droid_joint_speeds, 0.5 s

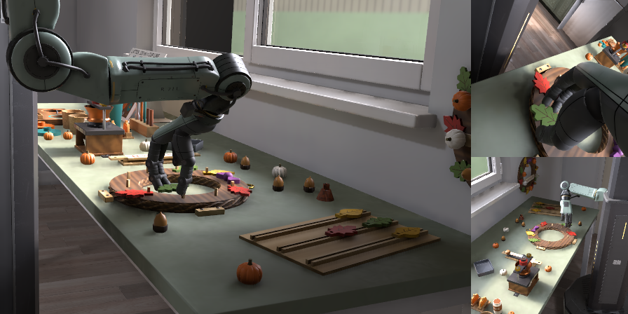R joints -64 -2 95 34 -109 -110, 121 308 58, 0 0 -100, -100 -1 0, 35, tips 19 29 148, 31 83 150, 9 83 149, -13 51 68. Torso joints 762. Base. Camera 1035 -559 380, -64 74 -20, 75 66 5

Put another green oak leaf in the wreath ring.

[0.00, 0.00, -0.04, -0.01, 0.03, -0.02, 0.83, 0.000, 0.000, 0.000, 0.000, 0.000, 0.000, 0.000, 0.000, 0.000, 0.000, 0.000, 0.000, 0.000, 0.000, 0.000, 0.000]
